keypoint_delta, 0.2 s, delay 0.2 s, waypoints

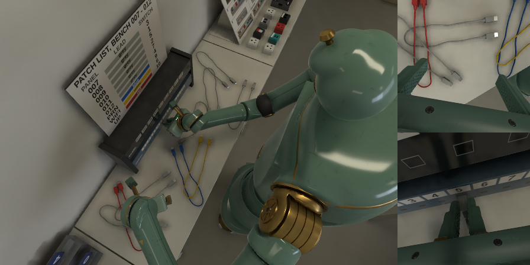R -151 915 456, -62 71 33, 47 0 88, 14. L -173 820 105, -7 97 22, 96 0 30, 110. Base. Camera 998, -2 91 41, 100 2 0

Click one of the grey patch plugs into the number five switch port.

R501500501507501510493501486 L500499500 B500500500
